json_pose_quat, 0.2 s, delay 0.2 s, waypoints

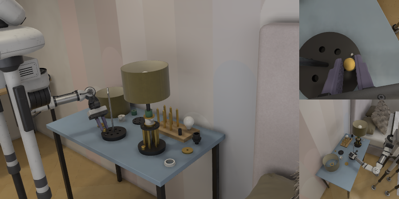R 627 97 65, -9 -56 -82, -99 16 1, 21. Base. Camera -259 -1215 802, 65 67 -35, 69 -72 -8
{"arm": {"position": [0.627, 0.097, 0.065], "rotation": [0.229, 0.620, -0.726, 0.192], "gripper": 0.021}, "base": [0.000, 0.000, 0.000]}

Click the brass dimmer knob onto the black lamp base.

{"arm": {"position": [0.618, 0.076, 0.045], "rotation": [0.228, 0.617, -0.728, 0.194], "gripper": 0.000}, "base": [0.000, -0.001, 0.000]}
